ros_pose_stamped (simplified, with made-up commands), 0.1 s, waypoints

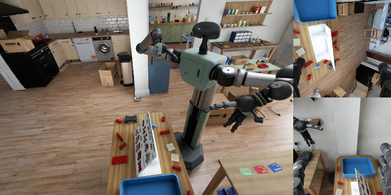R 430 2 1570, 41 86 -29, 90 -43 1, 126, tips 0 -75 145, 23 74 147, 0 74 147, -23 74 147. L 426 427 1422, 62 -45 -64, 52 -38 77, 126, tips 0 76 145, 23 -101 130, 0 -74 147, -23 -101 130. Base. Camera 945 615 1883, -42 -67 -61, -84 54 -3
right_pose: {position: {x: 0.4304, y: 0.0019, z: 1.5699}, orientation: {x: -0.678, y: -0.432, z: -0.504, w: 0.315}}
right_gripper: {position: 0.1261}
right_thumb: {thumb_x: 0.0000, thumb_y: -0.0753, thumb_z: 0.1451}
right_index: {index_x: 0.0230, index_y: 0.0736, index_z: 0.1467}
right_middle: {middle_x: 0.0000, middle_y: 0.0736, middle_z: 0.1467}
right_ring: {ring_x: -0.0230, ring_y: 0.0736, ring_z: 0.1467}
left_pose: {position: {x: 0.4258, y: 0.4270, z: 1.4217}, orientation: {x: 0.808, y: 0.410, z: 0.194, w: 0.376}}
left_gripper: {position: 0.1261}
left_thumb: {thumb_x: 0.0000, thumb_y: 0.0755, thumb_z: 0.1450}
left_index: {index_x: 0.0230, index_y: -0.1014, index_z: 0.1303}
left_middle: {middle_x: 0.0000, middle_y: -0.0741, middle_z: 0.1465}
left_ring: {ring_x: -0.0230, ring_y: -0.1014, ring_z: 0.1303}
base: {forward: 0.0000, left: 0.0000, turn_left: 0.000}

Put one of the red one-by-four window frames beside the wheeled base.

right_pose: {position: {x: 0.4304, y: 0.0025, z: 1.5706}, orientation: {x: -0.677, y: -0.432, z: -0.505, w: 0.316}}
left_pose: {position: {x: 0.4619, y: 0.4122, z: 1.4041}, orientation: {x: 0.721, y: 0.550, z: 0.111, w: 0.408}}
left_thumb: {thumb_x: 0.0000, thumb_y: 0.0758, thumb_z: 0.1449}
left_index: {index_x: 0.0230, index_y: -0.1020, index_z: 0.1295}
left_ring: {ring_x: -0.0230, ring_y: -0.1020, ring_z: 0.1295}
base: {forward: 0.0002, left: -0.0005, turn_left: 0.000}
